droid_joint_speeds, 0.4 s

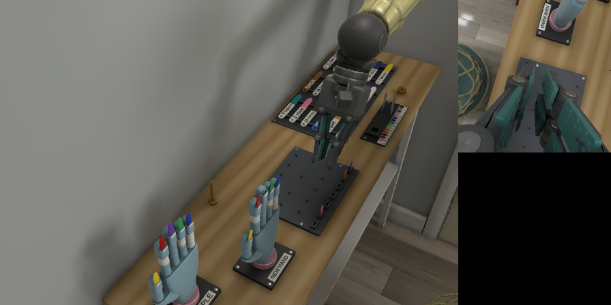R joints 112 23 81 123 -69 -53 -7, 485 186 155, -10 44 -89, 98 22 0, 13. Torso joints 501. Camera 107 793 791, 55 -50 -67, -70 -72 -3

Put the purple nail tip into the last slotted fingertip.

[-0.12, 0.37, -0.18, 0.22, -0.17, 0.05, -0.18, 0.88, 0.002]
